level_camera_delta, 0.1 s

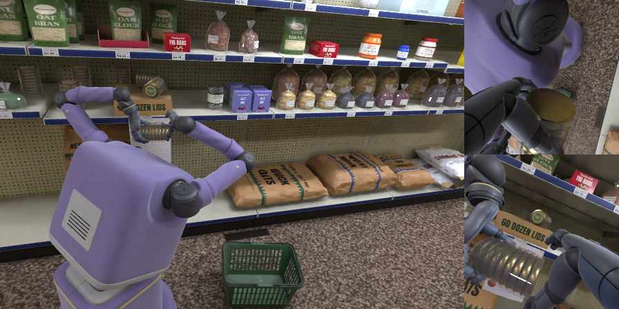R -249 570 1280, -44 80 41, -11 -50 86, 83, tips 17 -26 95, 26 107 97, 7 107 97. L -353 610 1292, 63 64 45, 0 -57 82, 80, tips 16 11 104, 26 -85 107, 7 -85 107. Camera 1539, 4 47 88, 100 -9 0

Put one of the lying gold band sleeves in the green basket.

R485521511500499501500t500500499i500500500m500500500 L500500500500500500485t501478503i500532497m500520501
